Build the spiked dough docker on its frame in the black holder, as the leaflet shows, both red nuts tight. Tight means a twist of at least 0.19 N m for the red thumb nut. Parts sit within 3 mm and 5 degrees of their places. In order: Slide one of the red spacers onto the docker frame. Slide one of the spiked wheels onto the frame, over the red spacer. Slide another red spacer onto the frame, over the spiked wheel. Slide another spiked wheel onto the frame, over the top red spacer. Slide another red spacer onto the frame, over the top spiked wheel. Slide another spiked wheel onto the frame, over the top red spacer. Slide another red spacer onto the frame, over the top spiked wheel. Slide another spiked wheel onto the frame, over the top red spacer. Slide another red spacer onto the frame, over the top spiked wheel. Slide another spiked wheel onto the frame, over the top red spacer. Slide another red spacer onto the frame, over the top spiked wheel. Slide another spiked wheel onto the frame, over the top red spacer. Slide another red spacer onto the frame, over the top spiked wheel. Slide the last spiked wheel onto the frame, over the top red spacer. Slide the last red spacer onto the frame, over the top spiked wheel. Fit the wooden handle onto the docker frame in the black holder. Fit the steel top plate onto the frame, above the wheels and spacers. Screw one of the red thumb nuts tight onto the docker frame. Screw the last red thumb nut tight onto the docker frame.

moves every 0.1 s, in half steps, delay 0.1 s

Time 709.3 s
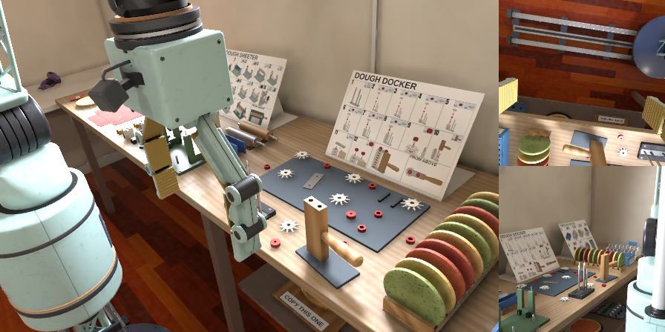C530 R477579350500600500435500576176e401427411

hold
R500504500
R500514500e500514500
R500528500e499530502
R500540500e499542502
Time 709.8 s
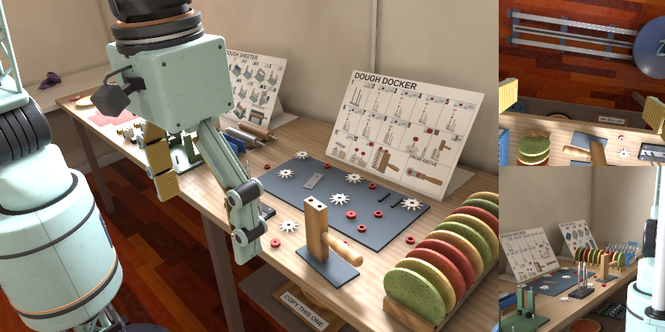C530 R477581350500600500435500576176e401428410

R500548500e501544498
R500552500e504544498
R500552500e504544498
R500546500e500542500
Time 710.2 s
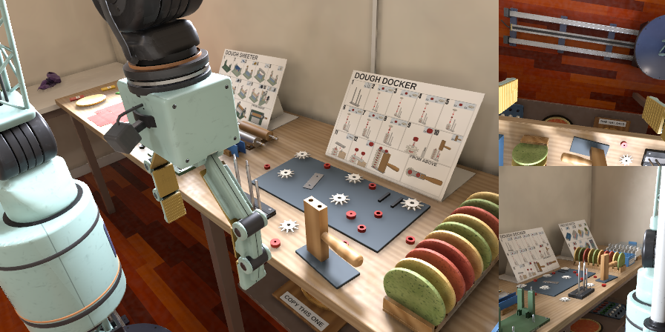C530 R477591350500600500435500576176e401438410

R500542500e499542502
R500540500e499542502
R500542500e500542500
R500540500e500542500
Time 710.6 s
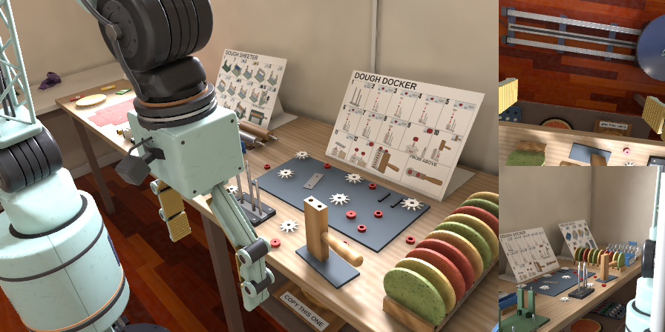C530 R477601350500600500435500576176e401447410

R500540500e499540502
R500540500e499540502
R500542500e500542500
R500536500e496540502
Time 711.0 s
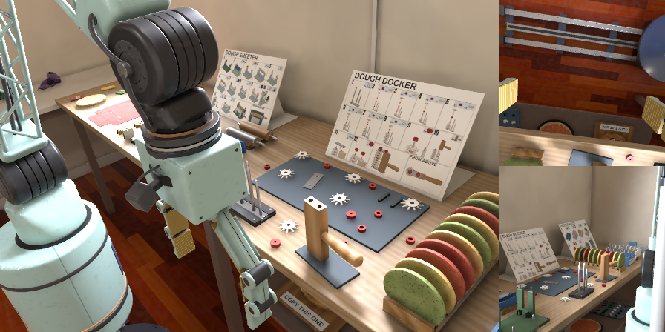C530 R477610350500600500435500576176e401456410

R500522500e494534506
R500508500
R500502500
hold
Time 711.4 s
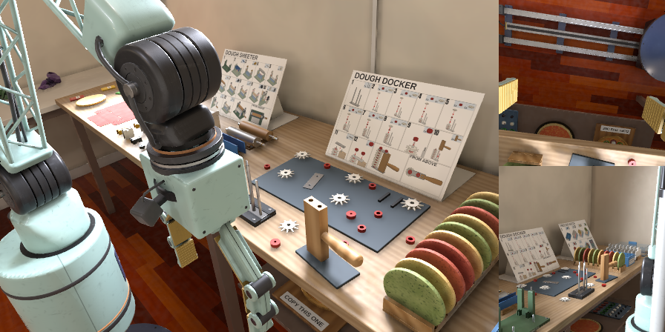C530 R477613350500600500435500576176e400462411

hold
hold
R519496515500496500460
R541490532500492500460
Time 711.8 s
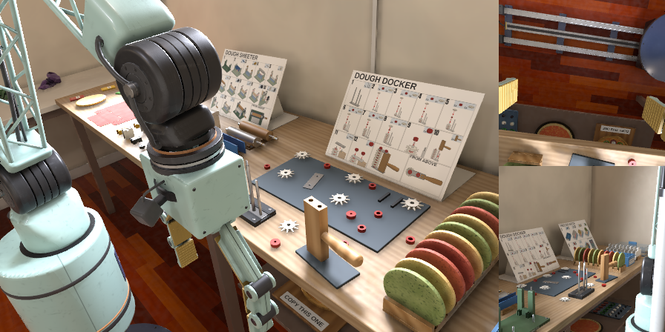C530 R477614350500600500435500576176e401462411

R566488552500484500460
R580490563500476500500
R589494572501472498460
R591496573501472498460
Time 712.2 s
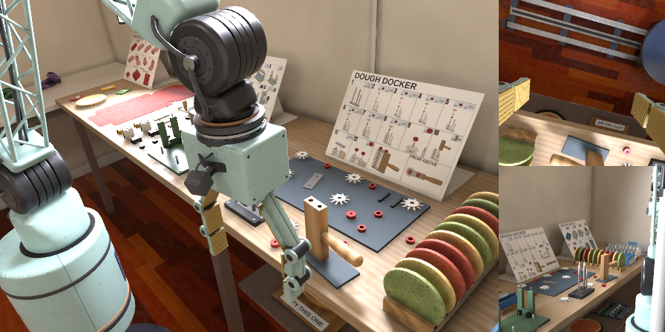C530 R492611362499600499425500567143e406463414

R590498570502472497460
R590502570504472498460
R590504570504472498460
R592506571502472497460
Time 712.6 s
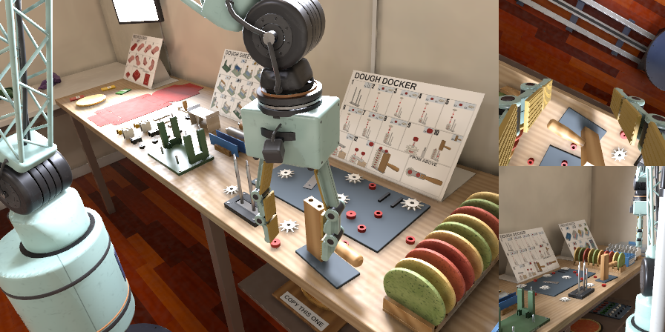C530 R511611376498600499413499550085e418467419

R590510570502472497460
R590512570502472497472
R590518570502472497500
R590520570503472495500
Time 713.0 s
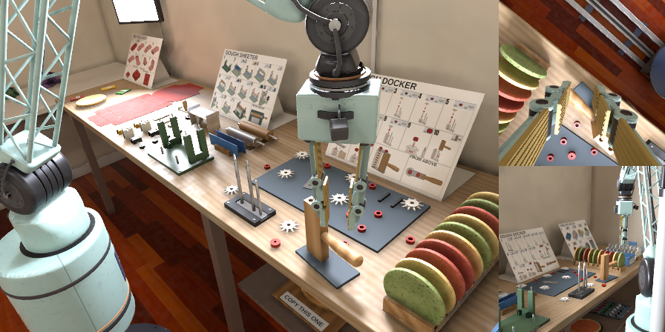C530 R531613392498600499405498530036e431473424

R590524567503472495500
R588530566502472497500
R587536568502472497500
R585542567503472495500
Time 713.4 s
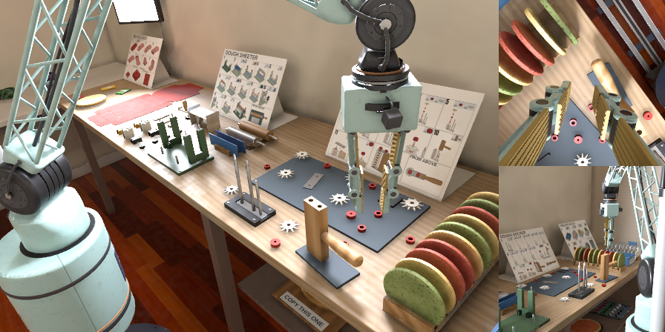C530 R550618406498600499400498510036e445482429

R583550563503472495500
R578560559502472494500
R573572556501472496500
R564580548501472496500
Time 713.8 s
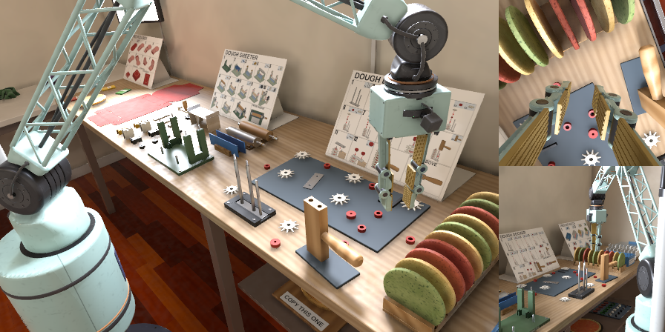C530 R567629420498600499401498489036e460494435

R554592538503472495500
R539594528503474495500
R523582516502480494500
R510566507501488496500
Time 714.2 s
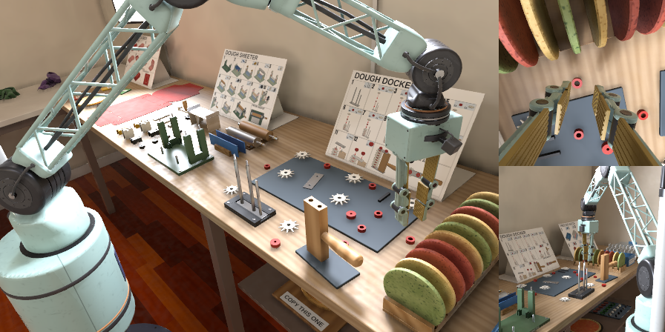C530 R577648428498600500405498469036e474508439

R503540499
R501524498501498496500
R499510497
hold
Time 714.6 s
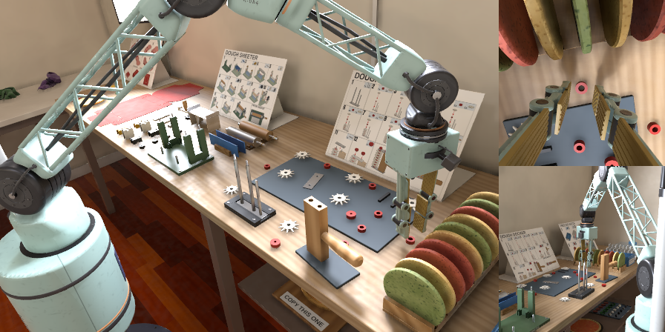C530 R578656428499600500406499465036e477512439

hold
hold
R500516500
R500532500
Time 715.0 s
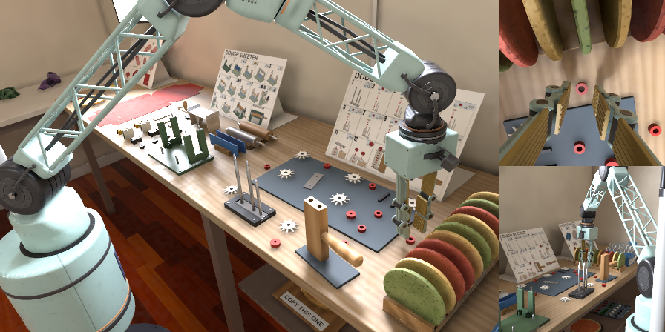C530 R578656428500600500406500465036e477512439

R500534500
R500522500
R500510500501500498500
hold
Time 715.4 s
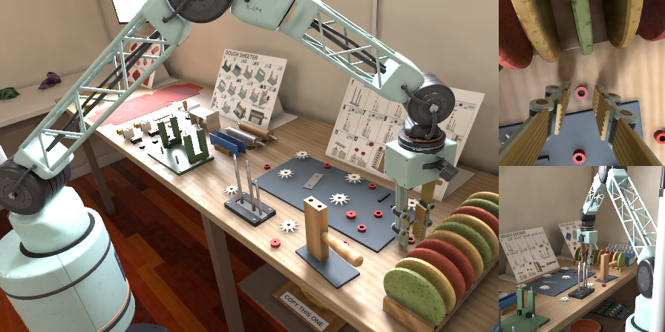C530 R578662428500600500406500465036e479514438

hold
R500500500500500500476
R500502500
hold
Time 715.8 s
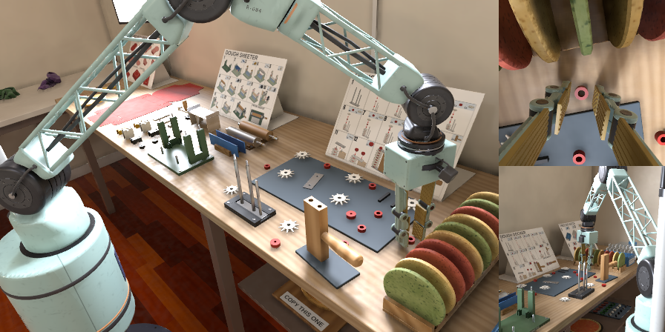C530 R578662428500600500406500465036e479514438

hold
hold
hold
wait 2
R489480505
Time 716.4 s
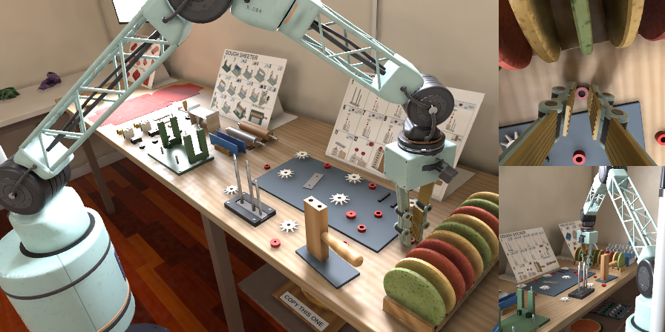C530 R578663428500600500406500465020e479514438

R477460513
R453438524
R434434533
R421434539
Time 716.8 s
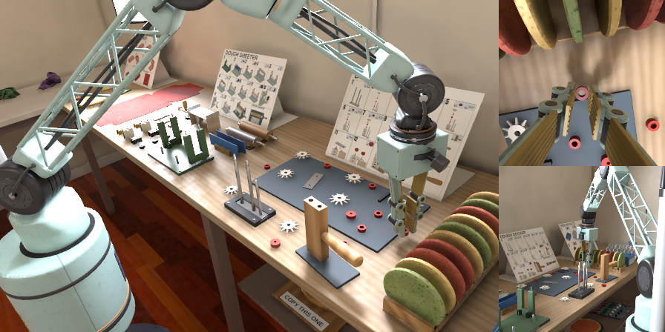C530 R573655431501600500406501465020e473507440

R417438541
R415444544
R412444545
R412446545
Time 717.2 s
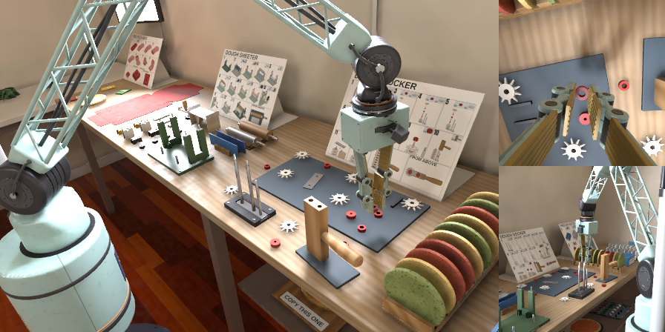C530 R556642439503600500406503465020e457490446

R412448545
R410452545
R410454545
R408454547
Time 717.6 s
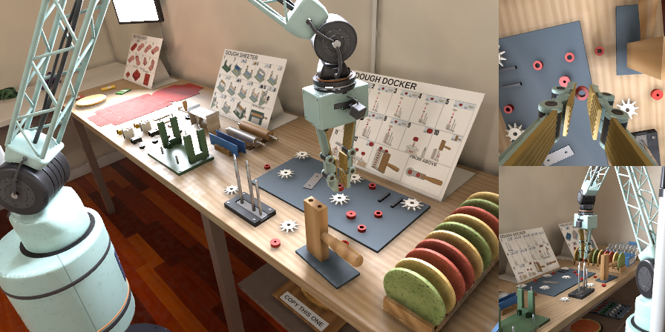C530 R537631449503600500406502465020e440476451

R408456547
R408460547
R407462546
R406464548
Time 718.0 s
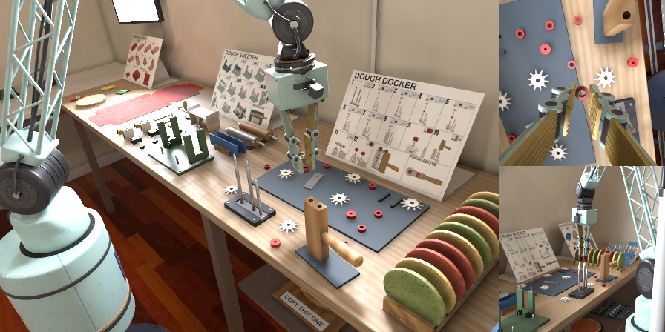C530 R517622459503600499406502465020e422465455

R405468549
R405472549
R403478548
R406486548
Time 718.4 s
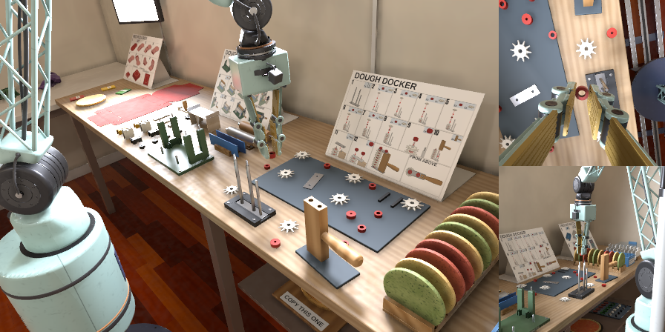C530 R497615470503600499406502465020e403457459

R411494546
R427504538
R446512527
R470516516
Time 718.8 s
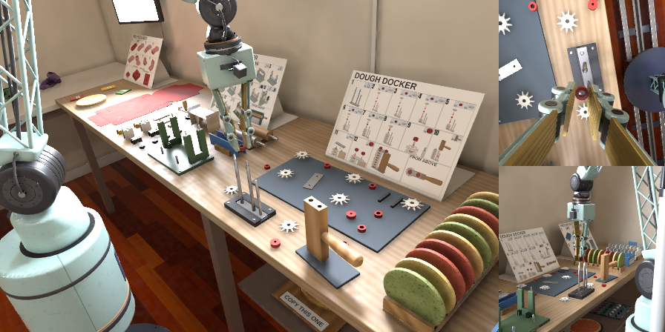C530 R478613479502600499406502465020e388453461

R484512509
R493508503
hold
hold
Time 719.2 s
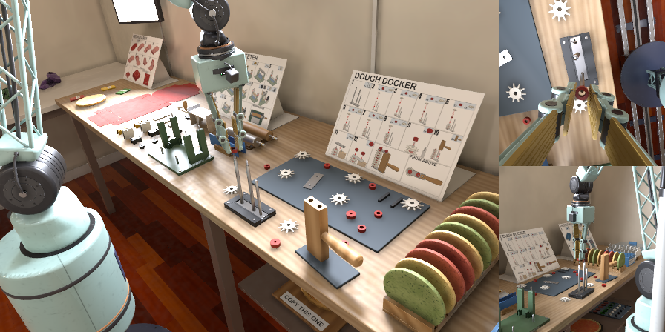C530 R474616481500600500406500465020e388453461

hold
R501510503
R501520503
R502530501
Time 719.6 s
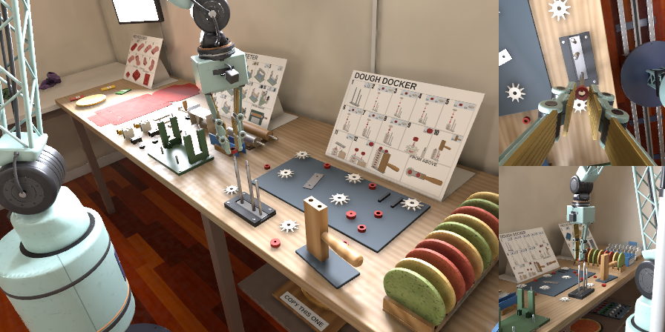C530 R474616482500600500406500465020e388453461

R500534500
R500550500
R500566500
R500584500
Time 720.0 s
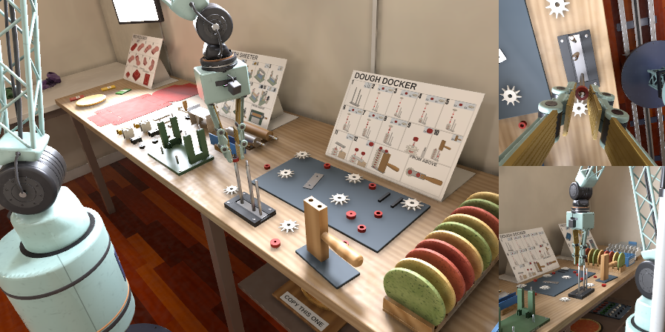C530 R474625482500600500406500465020e395455463

R500598500
R500602500
R498596499
R497578501
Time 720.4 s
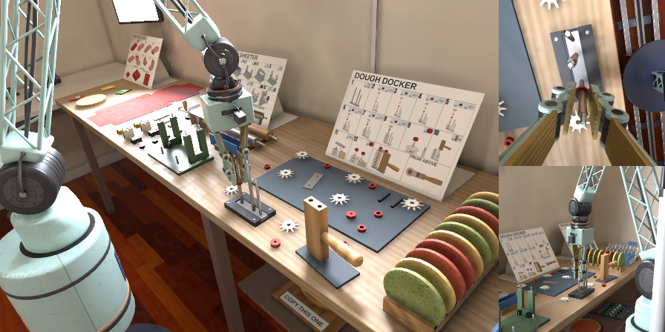C530 R474645482499600500406499465020e412462467

R497560501
R500538500
R500522500501500498514
hold
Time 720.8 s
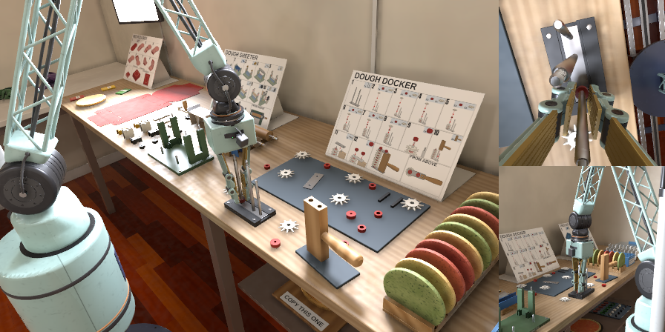C530 R474658482500600500406500465020e424468470

R500502500
hold
hold
hold
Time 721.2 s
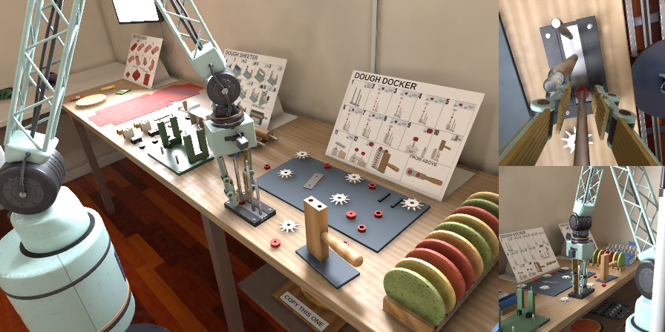C530 R474660482500600501406501465034e425468470

hold
hold
R500478500
R500454500500498500500
R498424499500490500500
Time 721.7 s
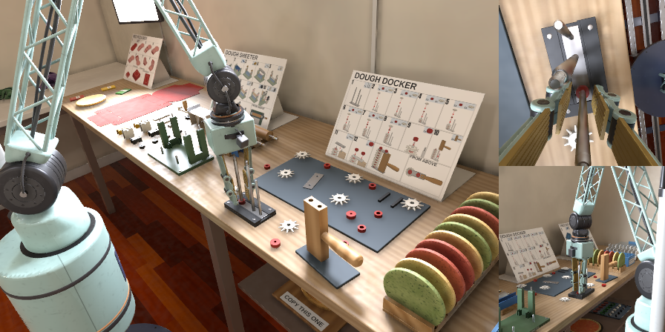C530 R474657482500600501406501465034e423467470

R500414500499484502500
R500418500499486502500
R501438503499488502500
R495470511499490502500
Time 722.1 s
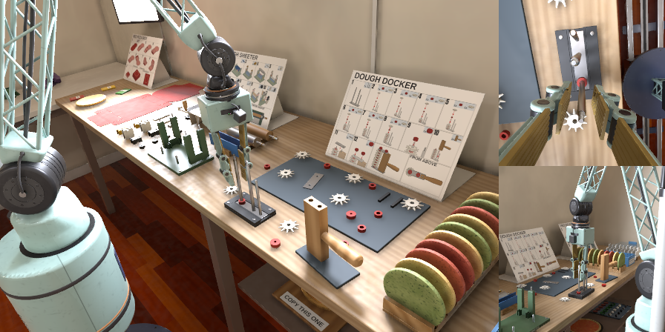C530 R474640482501600500410501457034e408460466

R491500525499490502536
R482534545499488502500
R474554560502484501500
R471564565502482501500
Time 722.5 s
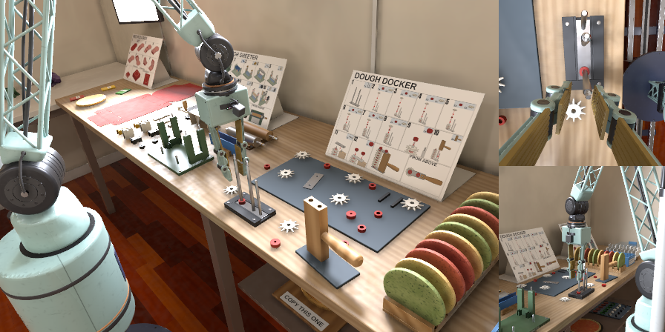C530 R471642489500600499414500449034e406459469

R473562562502482501500
R477552552503488499500
R482540538503492499500
R487524523
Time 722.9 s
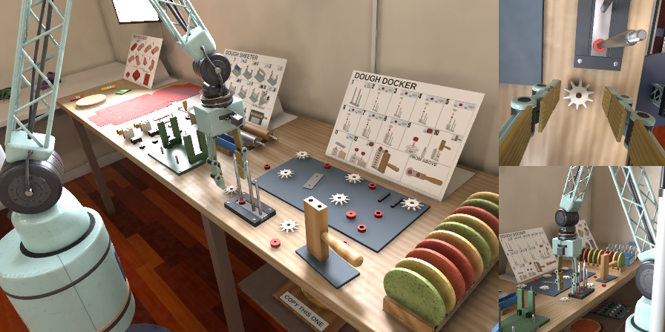C530 R466654501500600498420499440070e414464479

R496516514
R498506506
hold
hold
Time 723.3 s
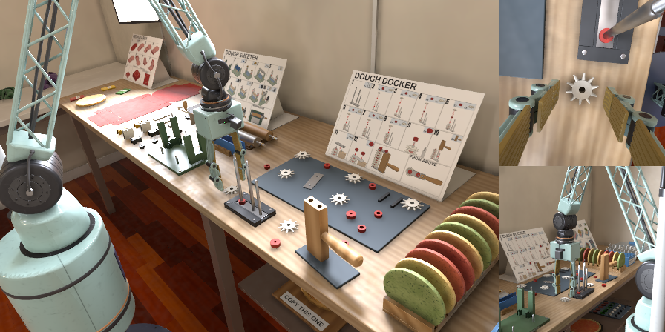C530 R465657503500600499421500439070e417466483

hold
R500516500
R498532499
R500534500
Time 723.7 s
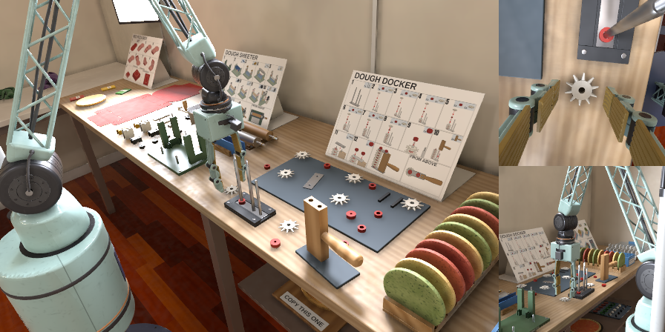C530 R465659503500600500421500439070e418467483

R498522499
R500510500
hold
hold
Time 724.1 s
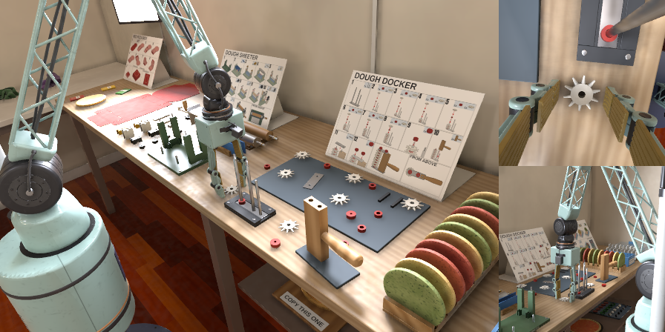C530 R465663503500600500421500439070e423470485

R500500500500500500475
hold
hold
hold
hold
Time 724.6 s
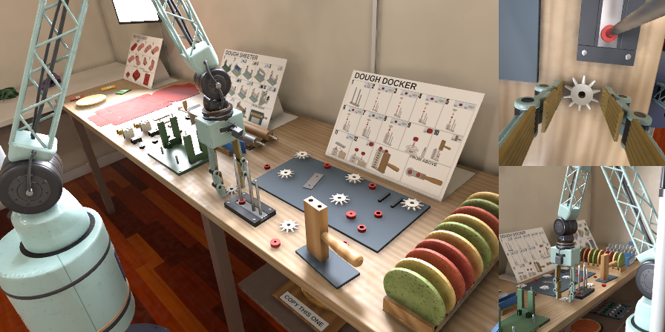C530 R465663503500600500421500439055e423470485

hold
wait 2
R500480500
R500456500
R501428496
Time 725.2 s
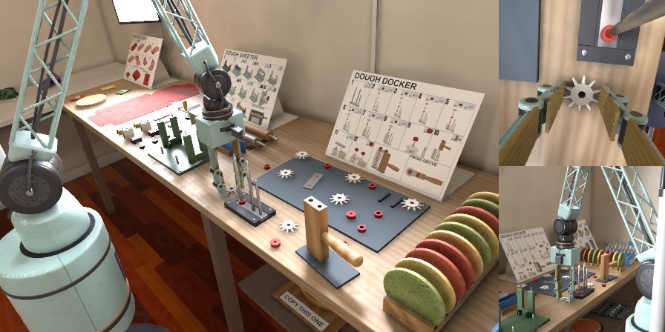C530 R465662503500600500421500439054e422469484

R503412492500498500500
R506400487
R507400483499498502500
R512402479
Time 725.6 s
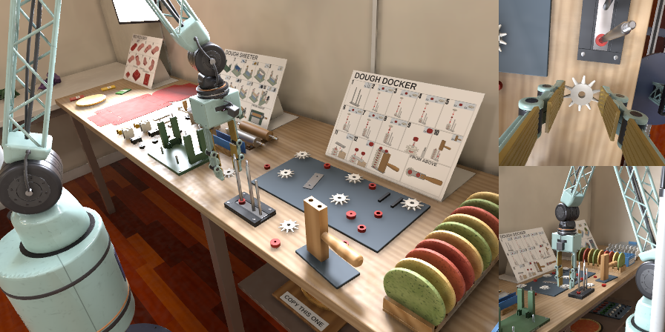C530 R465644502501600500421501438054e405460476

R511404473499498502500
R515406467499498502500
R519414457499498502500
R524436449498498503500
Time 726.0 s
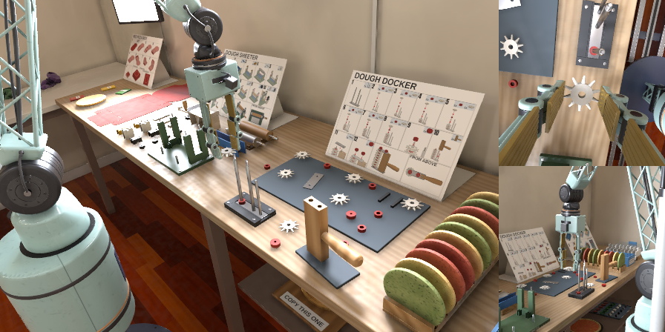C530 R467623496501600501422502437054e389454467

R528462444
R523492451
R517512461
R512518475
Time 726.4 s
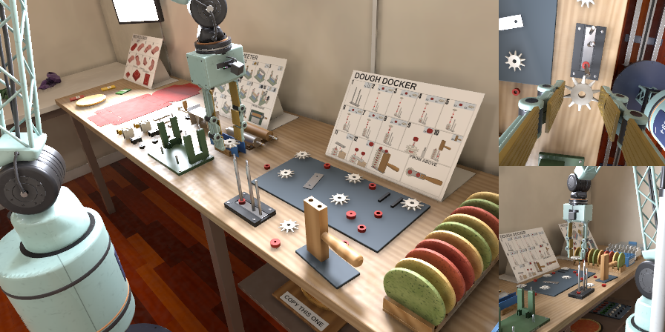C530 R472614485499600502423501436054e386453462

R508514484497498498500
hold
hold
hold
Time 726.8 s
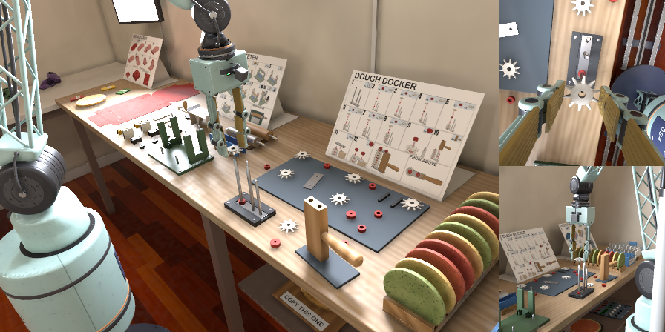C530 R474617482500600500423500436054e388453461

R500510500
R500520500497500501500
R500530500
R500534500
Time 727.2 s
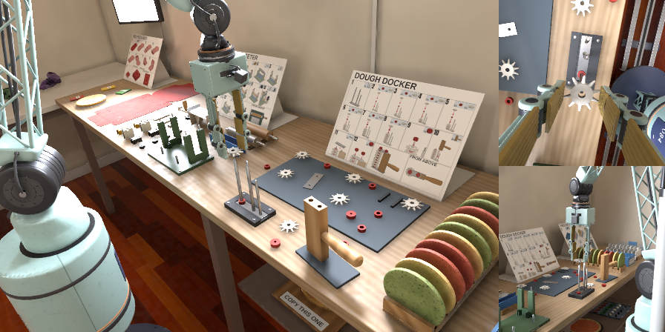C530 R474619482500600499423500436054e390454462

R501548498
R500562500
R500580500
R500592500
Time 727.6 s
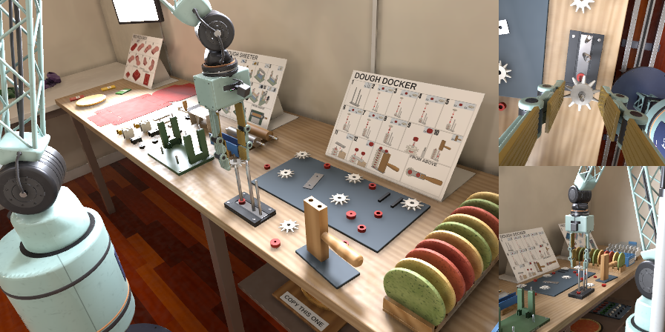C530 R474629482499600499423499436054e398456464

R500596500
R497588501
R497572501
R498554499
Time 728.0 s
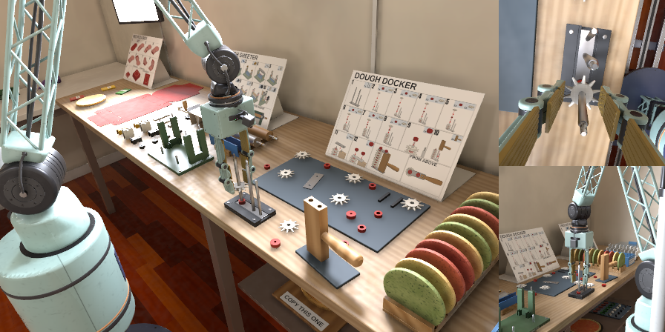C530 R474649482499600499423498436054e415463468

R500534500
R500520500501502498514
hold
R500502500500500500500
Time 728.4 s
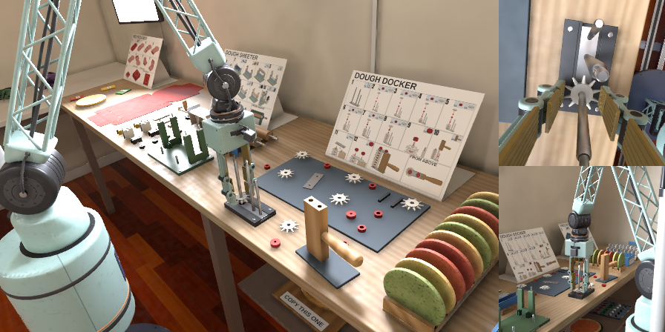C530 R474657482500600499423500436055e423467470

hold
hold
hold
R500476500
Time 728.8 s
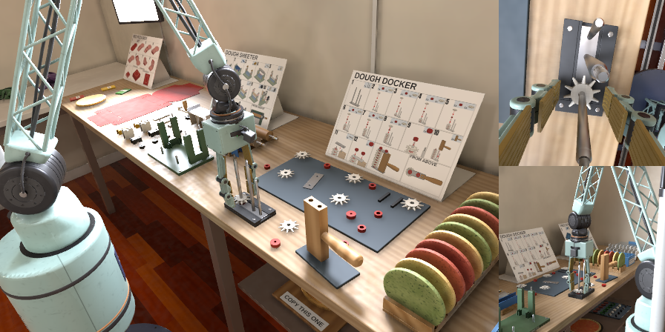C530 R474658482500600499423500436068e423467470

R500448500
R497418501
R499402502
R499390502
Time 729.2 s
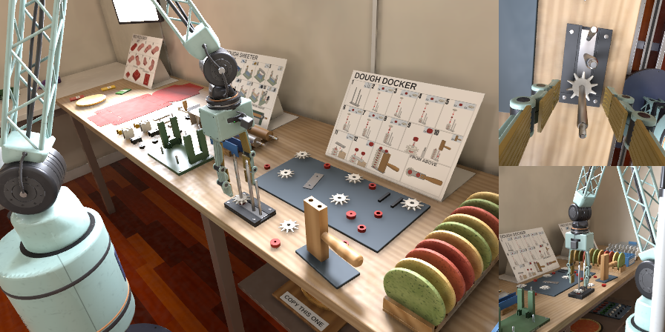C530 R474645482501600499423500436068e413462468

R501388503499500502468
R506392509
R508398517501500503500
R513422535
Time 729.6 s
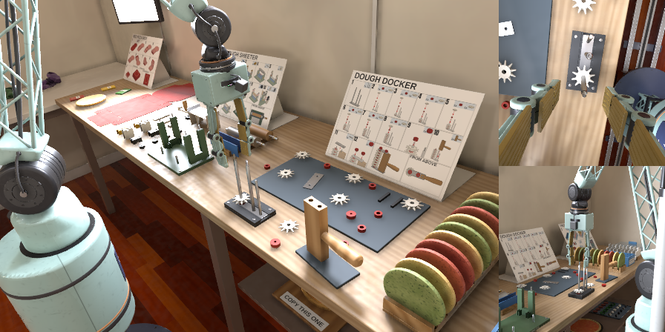C530 R474621483501600499423500436064e393455463

R519454551
R527498571
R531532583
R534558585
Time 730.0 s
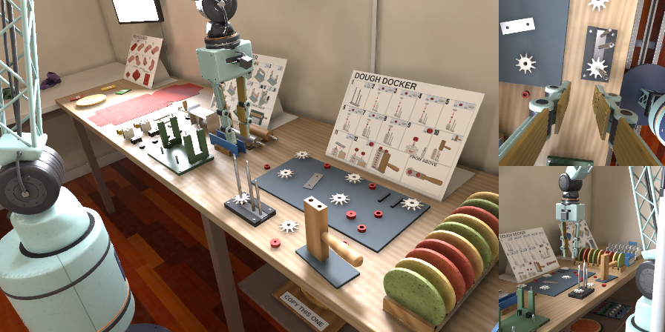C530 R479614495501600498423499436036e390454466

R530570580
R530578578
R528584577
R527586571
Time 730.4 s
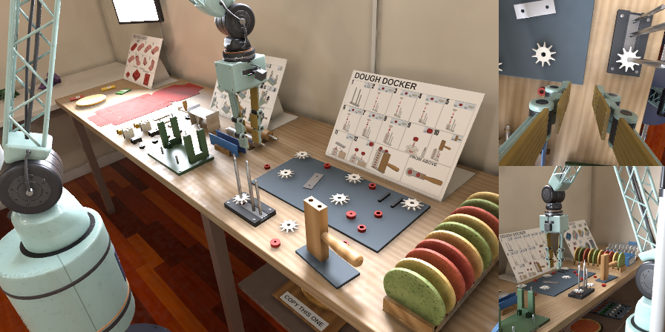C530 R485630512499600497423498436036e407461478

R527586568507500497500
R523584566
R524578562
R520566552
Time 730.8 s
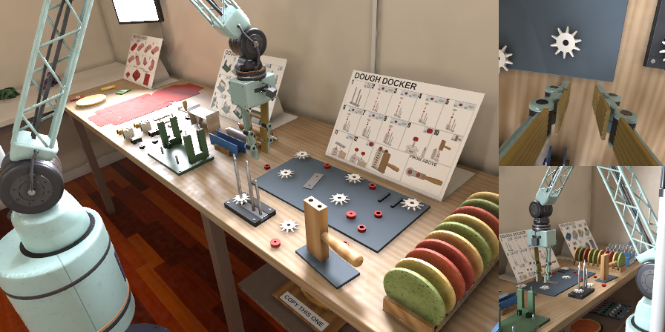C530 R491647526499600498423498436036e423471490

R513550538
R509530526
R506516516
hold
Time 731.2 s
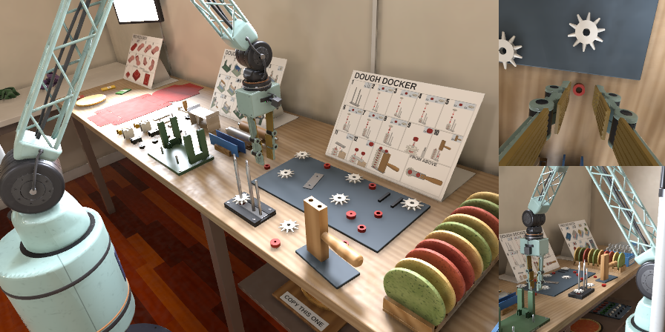C530 R494656533500600499423499436036e431478498

R501502503
hold
hold
R500516500
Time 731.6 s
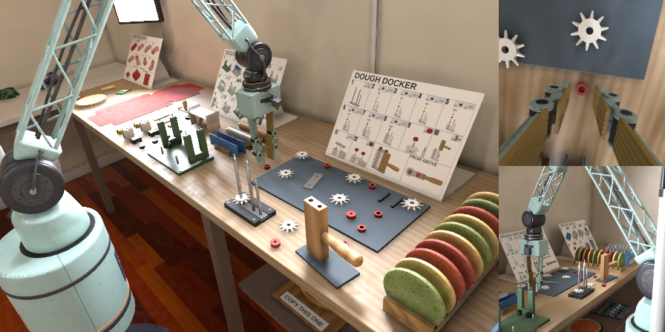C530 R494657534500600500423500436036e431479499

R500532500
R502534501
R500522500
hold
